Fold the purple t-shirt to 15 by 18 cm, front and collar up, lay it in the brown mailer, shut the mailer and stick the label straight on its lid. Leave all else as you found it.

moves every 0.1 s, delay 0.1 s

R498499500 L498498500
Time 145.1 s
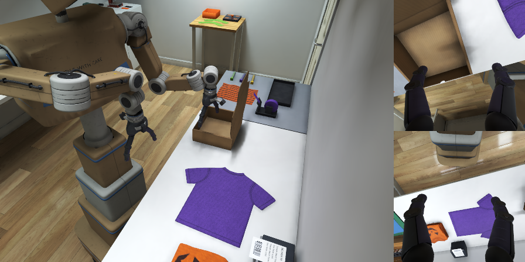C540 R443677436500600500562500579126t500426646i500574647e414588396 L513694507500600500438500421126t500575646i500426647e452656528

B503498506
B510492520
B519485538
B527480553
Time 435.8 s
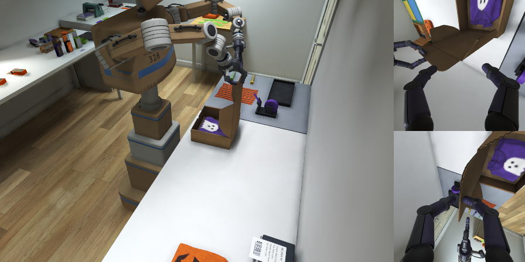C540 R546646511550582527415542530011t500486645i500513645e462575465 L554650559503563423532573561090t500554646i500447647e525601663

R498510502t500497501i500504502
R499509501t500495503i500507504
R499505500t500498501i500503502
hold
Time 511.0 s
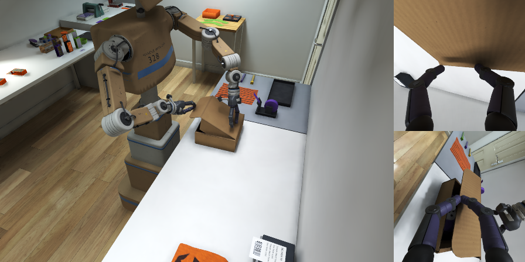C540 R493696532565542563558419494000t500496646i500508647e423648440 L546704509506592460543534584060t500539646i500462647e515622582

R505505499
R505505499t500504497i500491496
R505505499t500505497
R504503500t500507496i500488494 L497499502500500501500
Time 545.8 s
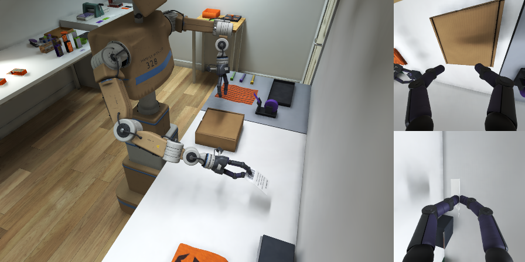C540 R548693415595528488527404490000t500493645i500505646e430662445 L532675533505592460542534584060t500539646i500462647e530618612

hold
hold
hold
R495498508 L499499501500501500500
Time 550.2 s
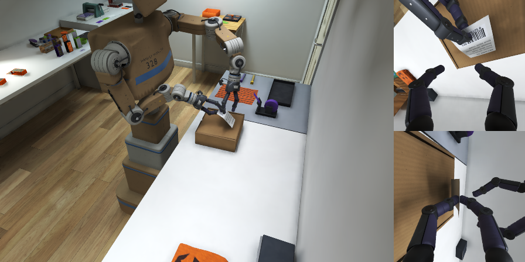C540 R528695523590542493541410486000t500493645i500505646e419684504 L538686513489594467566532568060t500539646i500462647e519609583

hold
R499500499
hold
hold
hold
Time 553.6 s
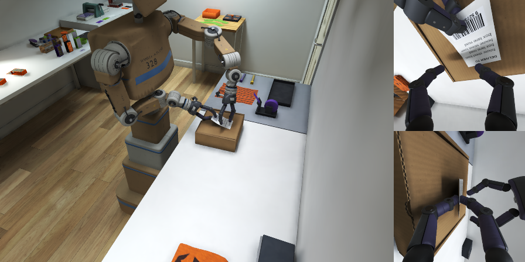C540 R521706525590543493541410485000t500493645i500505646e411685502 L536703512489594467566532568060t500539646i500462647e518620581

L499505501
L499504501
L499504501
L499504501
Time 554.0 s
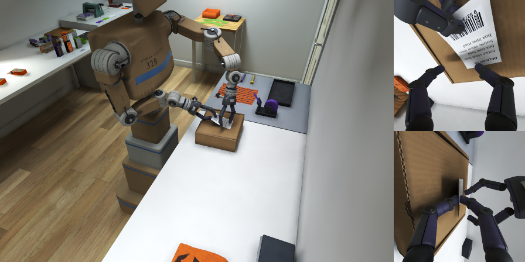C540 R521706525590543493541410485000t500493645i500505646e411686502 L536705512489594467566532568060t500539646i500462647e517621581

L499504501
L499503501
L498503501
L498502501
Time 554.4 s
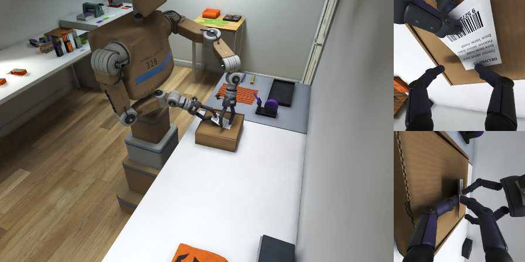C540 R521706525590543493541410485000t500493645i500505646e411685502 L536707512489594467566532568060t500539646i500462647e517623580

L498498501
Lt500501500
hold
hold
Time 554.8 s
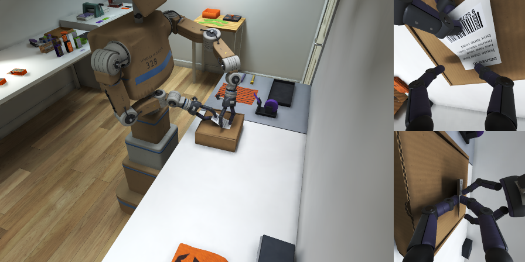C540 R521706525590543493541410485000t500493645i500505646e411686502 L536707512489594467566532568060t500539646i500462647e517623580

hold
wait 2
L498500501
L498501501
L498502501
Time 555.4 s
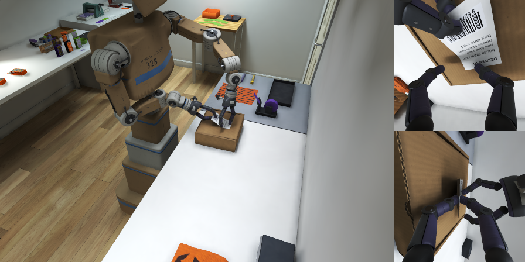C540 R521706525590543493541410485000t500493645i500505646e411685502 L536707512489594467566532568059t500538646i500462647e517623580

hold
hold
hold
L498502500
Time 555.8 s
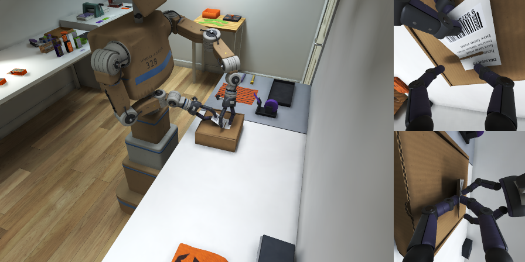C540 R521706525590543492541410485000t500493645i500505646e411685502 L536708512489594467566531568058t500537646i500462647e517623580

Lt500502501
L498501500
Lt500503501
hold
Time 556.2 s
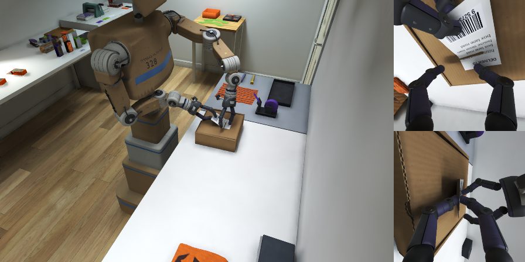C540 R521706525590543492541410485000t500493645i500505646e411685502 L536708512489594468566531568058t500537646i500462647e516623580

hold
Lt500503501
hold
Lt500504501
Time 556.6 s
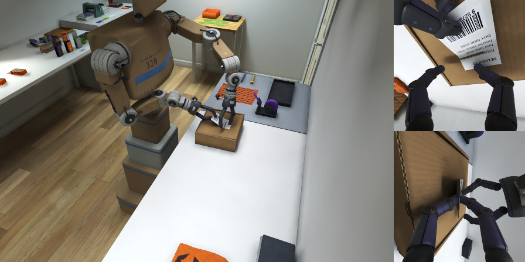C540 R521706525590543493541410485000t500493645i500505646e411685502 L536708512489594468566531568059t500538646i500462647e516623579

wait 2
Rt500504498i500493497
R499498500t500501500i500499500 Lt500504500
R499497500t500498500i500502500 L499501501
Rt500496500i500504500
R499497501t500492500i500510500 L499501501
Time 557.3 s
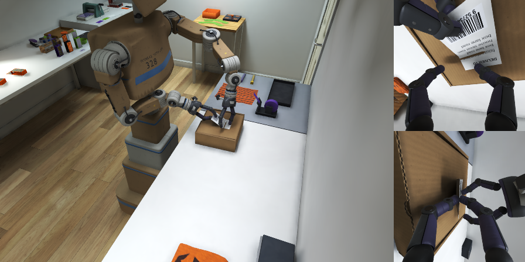C540 R521706525590543493541410485000t500491645i500506647e411685502 L536708512489594467566531568059t500538646i500462647e516623579

R498497501t500490500 Lt500504501
R496498501t500491500
R495499502t500494500 L499502501t500504501
R494499502500499501500
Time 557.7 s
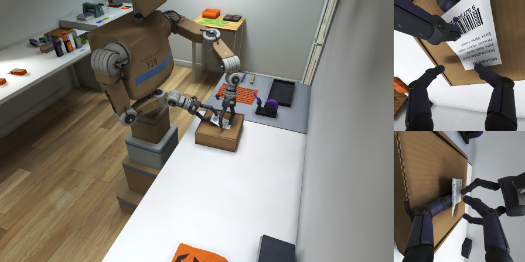C540 R521705525590543492541410485020t500479646i500515647e411685503 L536708512489594467566531568059t500538646i500462647e516623580

R492498502501498501500 L498501501t500505501
R489498502502497501500t500503500
R487498503502497501500
R486498503501497501500t500504499
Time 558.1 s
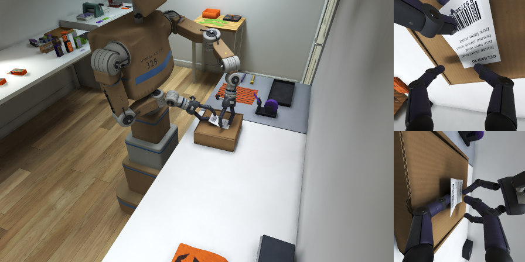C540 R518705526590544496543411485022t500477647i500516647e409686501 L536708512489594467566531568059t500537646i500462647e516623580

R486498503501497501500t500505499 Lt500506501
R486499502502497501500t500504499
R486499502502497501500
R486499501501498501500
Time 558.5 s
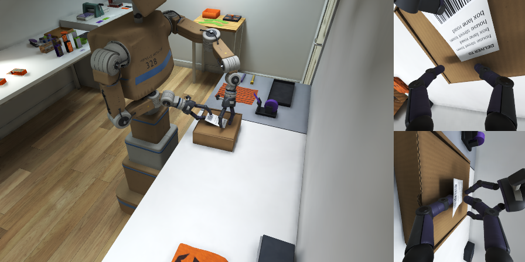C540 R513705527589545500544412485017t500482646i500516647e404686499 L536708512489594467566532568059t500538646i500462647e516623580

R487499502501498501500 Lt500506500
R487500501502497501500
R488500501502497501500
R492500500t500499500
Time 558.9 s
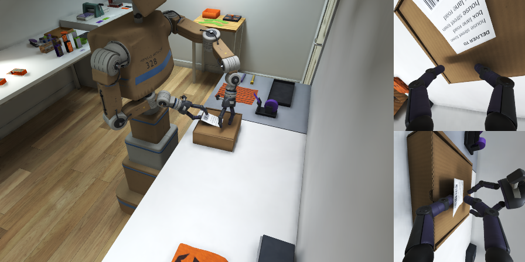C540 R507705527588546505547413485016t500483646i500516647e400686496 L536708512489594467566532568060t500538646i500462647e516623580

R497499501 L500502502
hold
L500501502
hold
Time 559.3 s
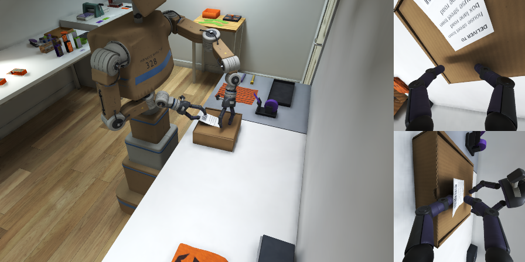C540 R506705527588547506547413484017t500482646i500516647e398686494 L536708512489594467566532568059t500538646i500462647e516623580

hold
Lt500506501
R500499501
Rt500500501
L500502502
hold
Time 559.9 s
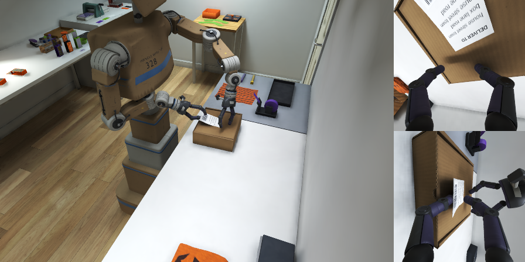C540 R506705527588547506547413484017t500482646i500516647e398686494 L536708512489594467566532568060t500538646i500462647e516623580

hold
R501496500 L500499501
R503493500500501500500 L500497501
R503492500499502500500 L500495502
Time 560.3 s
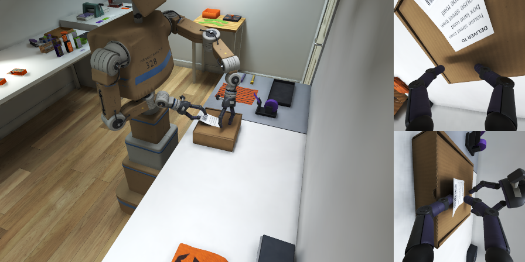C540 R506705527588547506547413484017t500482647i500516647e398686494 L536708512489594467566532568060t500539646i500462647e516623579

R503491501498503500500t500499499 L499493502
R504490501 L499491502t500498500
R504490501499503500500 L498491502t500495500
R505490499498503500500 L499491501499499501500
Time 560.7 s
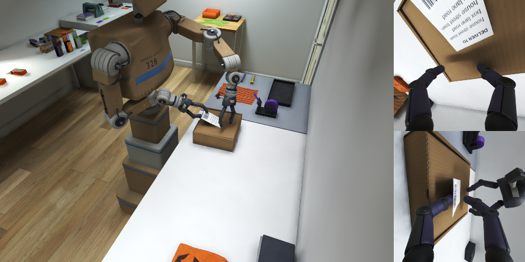C540 R508702527588547502546413485018t500481646i500516647e400686498 L536706512489594467566532568065t500544647i500462647e517622581

R506490500498503499500 L499491501
R507490500498504499500t500501500 L500491501498495505500
R507491500498504500500 L500491502496491509500t500499499
R508492499498503500500e515499506 L501492502495489511500
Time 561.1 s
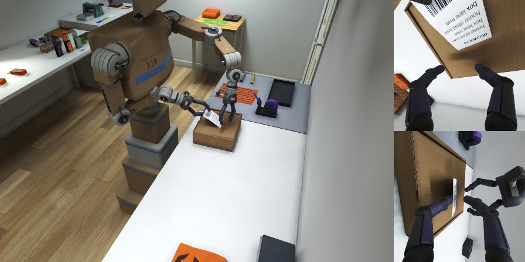C540 R511698527589546497545412484018t500481646i500516647e403685504 L536702512487593465563535570060t500539647i500462647e519620582

R508492499e516500500 L503492503495489510500
R505494499e511500499 L502494502496493506500
R501497500500501500500e505500500 L499497501498498503500
hold
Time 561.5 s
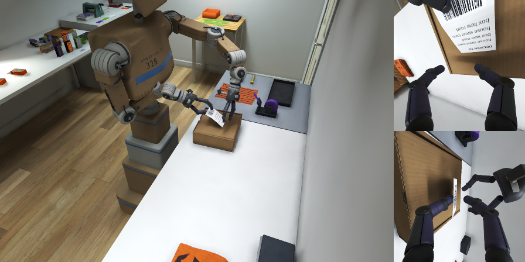C540 R515696526589546494545412485017t500482646i500516647e408685506 L537700513481588457547547575059t500538646i500462647e522622587

Rt500500501
hold
hold
hold
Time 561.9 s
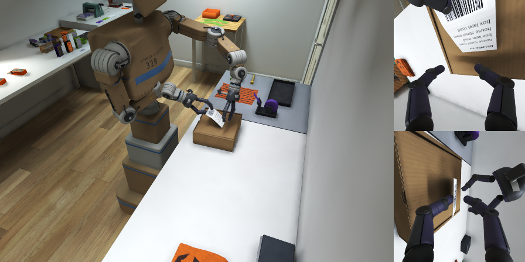C540 R514696526589546493545412484018t500482646i500516647e409685506 L537700512480588456547548574059t500538646i500462647e521622587

L498499500
hold
hold
L498498501
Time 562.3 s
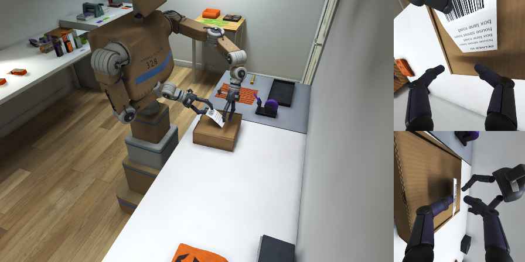C540 R514696526588546493545412484018t500482647i500516647e409685506 L537700512480588456547548574059t500538646i500462647e521622587

Rt500500499
R500498500 L499497501500498501500
R503498500e508500495 L501496501498496504500
R506497499e511500494 L504495502497493506500
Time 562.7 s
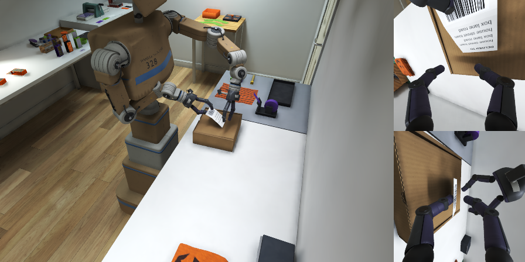C540 R515696526588546493545412484017t500482646i500516647e409685506 L537699512479587456545549575059t500538646i500462647e521622587

R508496498 L505494502496491508500
R509496499 L505493502495490510500
R509496499 L506493503495489510500
R509496498 L505493502495490510500
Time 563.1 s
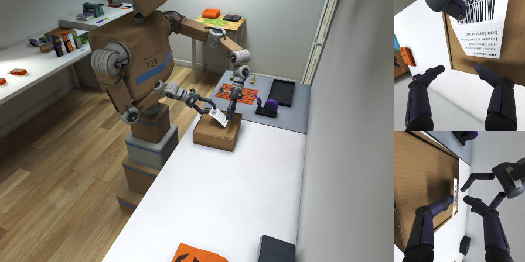C540 R519695525588546493545412484018t500482646i500516647e413685505 L540697513475581448528558576059t500538646i500462647e523624590

R509496498 L505493502495490510500
R508496498 L504494501496491509500
R506496499e511500493 L503494502497492507500
R504497499500500499500e510500492 L501495501497494505500
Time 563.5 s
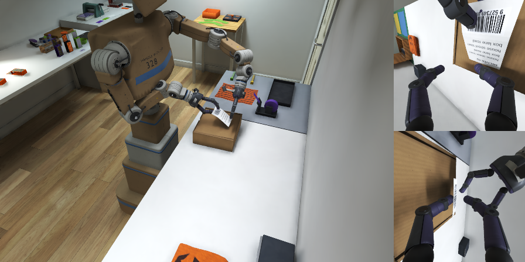C540 R523694525588546493545412484018t500482646i500516647e416684505 L543695513472574439509565575059t500538646i500462647e524626594

Rt500500501
hold
hold
hold
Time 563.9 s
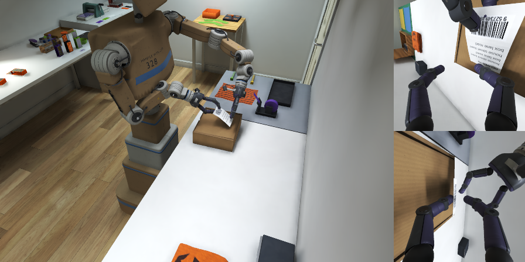C540 R524693524589545493544412484018t500482647i500516647e419684503 L543694513473572436504567574059t500538646i500462647e525628596

R499498500
hold
hold
Rt500500499
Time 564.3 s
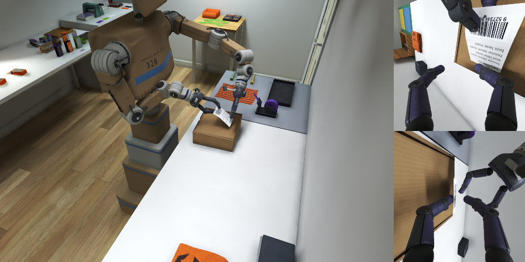C540 R524693524589545493544412484018t500482647i500516647e419684503 L543694513472572436504567574059t500538646i500462647e525628596

hold
hold
hold
hold
